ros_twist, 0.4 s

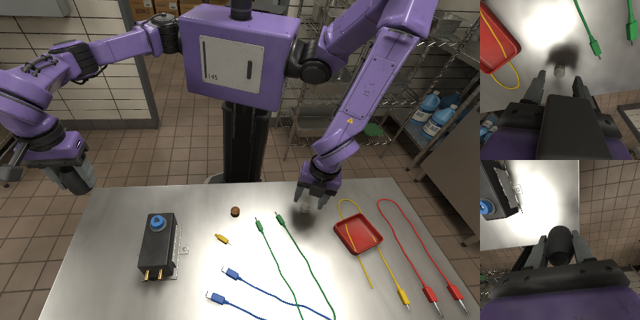R 593 -186 172, 0 0 -100, 45 -89 0, 46. L 368 329 53, 0 0 -100, 0 -100 0, 56. Base. Camera 778 238 595, -65 -19 -73, -33 94 5

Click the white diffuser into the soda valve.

right_twist: {linear: {x: 0.000, y: 0.000, z: 0.000}, angular: {x: 0.00, y: 0.00, z: 0.00}}
right_gripper: {position: 0.036}
left_twist: {linear: {x: -0.001, y: 0.000, z: -0.003}, angular: {x: 0.00, y: 0.00, z: 0.00}}
left_gripper: {position: 0.056}
cmd_vel: {linear: {x: 0.000, y: 0.000}, angular: {z: 0.000}}
